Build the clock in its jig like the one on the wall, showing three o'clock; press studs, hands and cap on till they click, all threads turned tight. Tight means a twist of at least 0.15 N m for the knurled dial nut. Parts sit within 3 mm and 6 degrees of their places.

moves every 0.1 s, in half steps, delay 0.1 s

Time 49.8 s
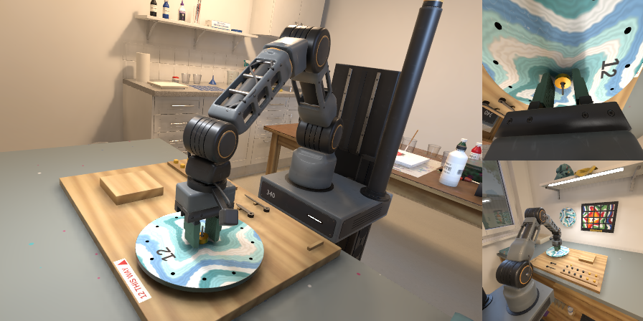C520 R492586371500600500428500431033e534493432

R498500499500396500500
R498500499500394500500
R500500500500394500500
R500498500500394500500
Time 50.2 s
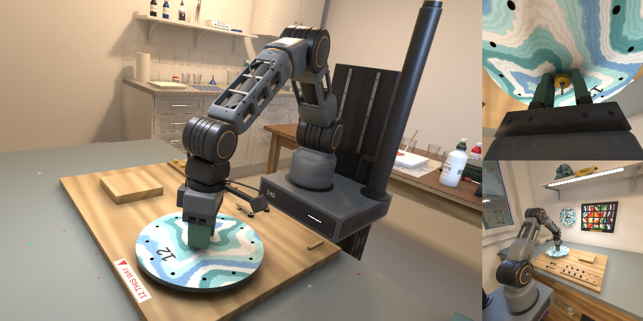C520 R492586371500600500498500400033e534493432

R500498500500396500500
R500500500500418500500
R499500502500460500500
hold
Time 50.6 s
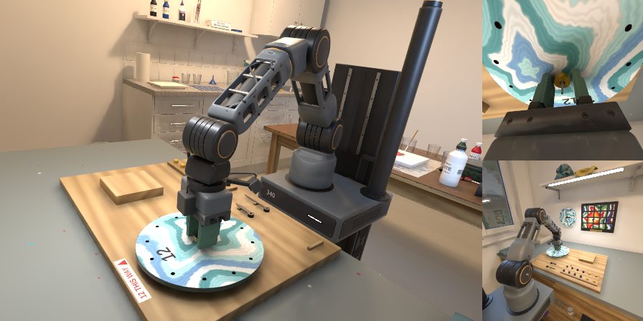C520 R492586371500600500565500424033e534493432

R500500500
hold
R500500500500500500467
hold
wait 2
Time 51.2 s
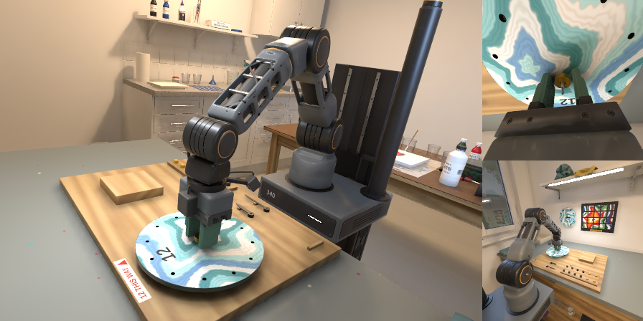C520 R492586371500600500568500427033e534493432

hold
R500500500
hold
hold
R500500500500524500500
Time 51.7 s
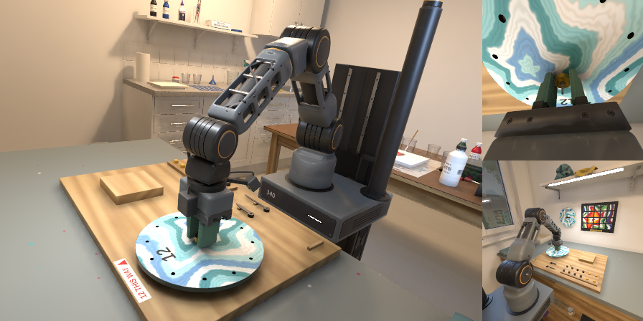C520 R492586371500600500568500427024e534493432

R500500500500564500500
R500500500500594500500
R500500500500604500500
R500500500500606500500
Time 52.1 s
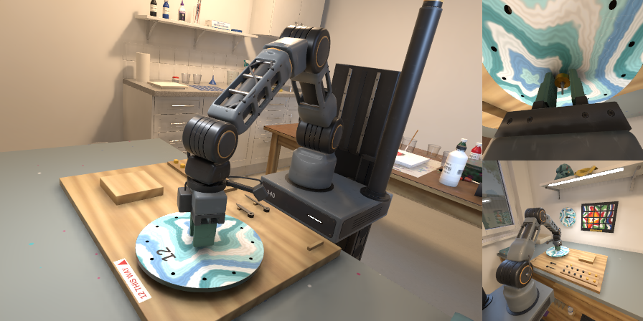C520 R492586371500600500524500403024e534493432

R500500500500606500500
R500500500500606500500
R500500500500606500500
R500500500500606500500
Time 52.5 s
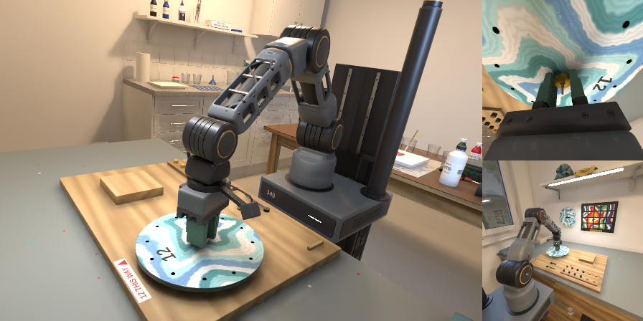C520 R492586371501600500448500415024e534493432

R500500500500606500500
R500500500500604500500
R500500500500606500500
R500500500500606500500
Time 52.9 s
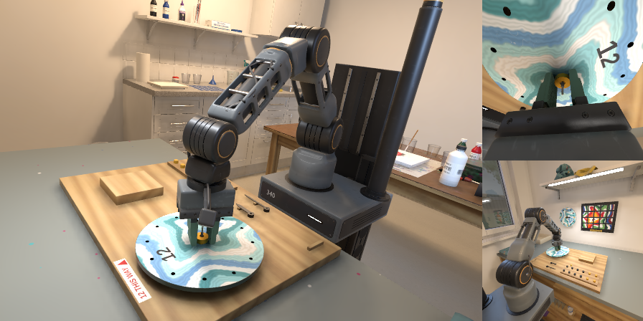C520 R492586371500600500403500476024e534493432

R500500500500606500500
R500500500500604500500
R500500500500606500500
R500500500500606500500
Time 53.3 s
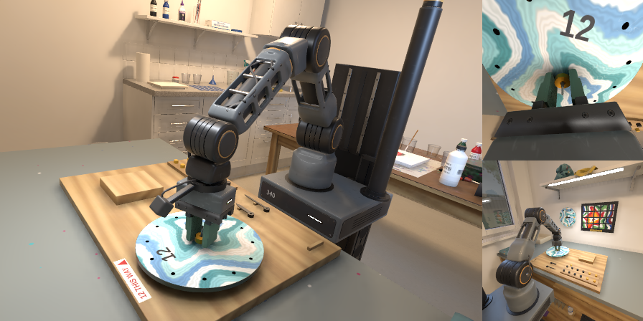C520 R492586371500600499415500552024e534493432

R500500500500606500500
R500500500500606500500
R500500500500604500500
R500500500500604500500
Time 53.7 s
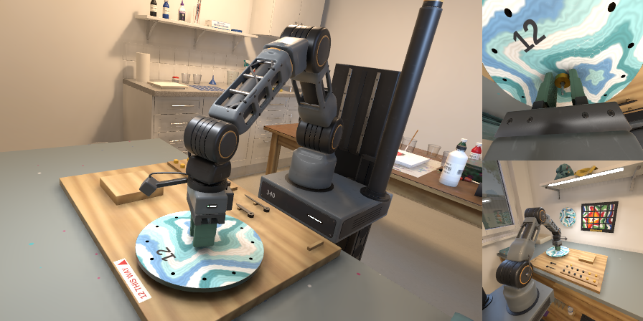C520 R492586371500600500477500597024e534493432

R500500500500606500500
R500500500500606500500
R500502500500606500500
R500502500500606500500
